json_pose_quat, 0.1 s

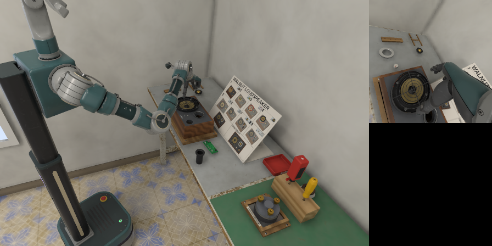R 667 -149 199, 1 1 -100, 96 27 1, 96, tips 17 -13 123, 24 107 124, 6 108 125, -11 41 72, -21 39 65. Base. Camera -180 -970 898, 55 56 -62, 73 -68 3
{"arm": {"position": [0.667, -0.149, 0.199], "rotation": [0.002, 0.604, 0.797, 0.005], "gripper": 0.096, "thumb": [0.017, -0.013, 0.123], "index": [0.024, 0.107, 0.124], "middle": [0.006, 0.108, 0.125], "ring": [-0.011, 0.041, 0.072], "little": [-0.021, 0.039, 0.065]}, "base": [0.000, 0.000, 0.000]}

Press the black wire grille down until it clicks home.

{"arm": {"thumb": [0.015, -0.012, 0.123], "index": [0.024, 0.107, 0.123], "middle": [0.006, 0.107, 0.125], "ring": [-0.010, 0.040, 0.070], "little": [-0.022, 0.039, 0.060]}}
